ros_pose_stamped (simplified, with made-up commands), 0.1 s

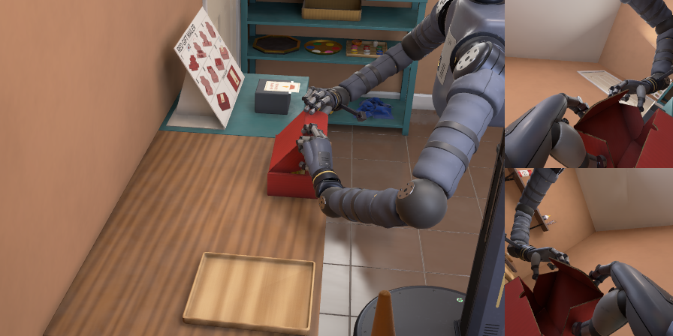R 448 -107 940, 51 80 -32, -10 43 90, 67, tips 14 6 125, 23 89 125, 6 87 125, -10 41 61, -21 40 55. L 443 63 939, 54 -77 -33, 8 43 -90, 71, tips 15 -3 124, 23 -89 125, 6 -90 126, -10 -40 66, -21 -39 59. Base. Camera 361 1552 1763, 13 -85 -51, -99 -15 0
right_pose: {position: {x: 0.4480, y: -0.1072, z: 0.9398}, orientation: {x: 0.098, y: 0.807, z: 0.525, w: 0.251}}
right_gripper: {position: 0.0670}
right_thumb: {thumb_x: 0.0138, thumb_y: 0.0056, thumb_z: 0.1248}
right_index: {index_x: 0.0233, index_y: 0.0885, index_z: 0.1255}
right_middle: {middle_x: 0.0061, middle_y: 0.0867, middle_z: 0.1253}
right_ring: {ring_x: -0.0096, ring_y: 0.0406, ring_z: 0.0607}
right_little: {little_x: -0.0211, little_y: 0.0399, little_z: 0.0547}
left_pose: {position: {x: 0.4427, y: 0.0625, z: 0.9394}, orientation: {x: -0.118, y: 0.806, z: -0.518, w: 0.261}}
left_gripper: {position: 0.0708}
left_thumb: {thumb_x: 0.0147, thumb_y: -0.0034, thumb_z: 0.1241}
left_index: {index_x: 0.0234, index_y: -0.0888, index_z: 0.1254}
left_middle: {middle_x: 0.0060, middle_y: -0.0896, middle_z: 0.1257}
left_ring: {ring_x: -0.0097, ring_y: -0.0405, ring_z: 0.0656}
left_little: {little_x: -0.0213, little_y: -0.0388, little_z: 0.0595}
base: {forward: 0.0000, left: 0.0000, turn_left: 0.000}

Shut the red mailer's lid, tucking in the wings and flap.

right_pose: {position: {x: 0.4301, y: -0.1031, z: 0.9234}, orientation: {x: 0.093, y: 0.824, z: 0.486, w: 0.276}}
right_gripper: {position: 0.0669}
right_thumb: {thumb_x: 0.0155, thumb_y: 0.0050, thumb_z: 0.1249}
right_index: {index_x: 0.0232, index_y: 0.0862, index_z: 0.1256}
right_middle: {middle_x: 0.0062, middle_y: 0.0869, middle_z: 0.1253}
right_ring: {ring_x: -0.0096, ring_y: 0.0411, ring_z: 0.0622}
right_little: {little_x: -0.0211, little_y: 0.0399, little_z: 0.0562}
left_pose: {position: {x: 0.4259, y: 0.0574, z: 0.9235}, orientation: {x: -0.114, y: 0.822, z: -0.480, w: 0.286}}
left_gripper: {position: 0.0694}
left_thumb: {thumb_x: 0.0159, thumb_y: -0.0046, thumb_z: 0.1244}
left_index: {index_x: 0.0235, index_y: -0.0867, index_z: 0.1259}
left_middle: {middle_x: 0.0060, middle_y: -0.0897, middle_z: 0.1257}
left_ring: {ring_x: -0.0097, ring_y: -0.0405, ring_z: 0.0654}
left_little: {little_x: -0.0211, little_y: -0.0389, little_z: 0.0597}
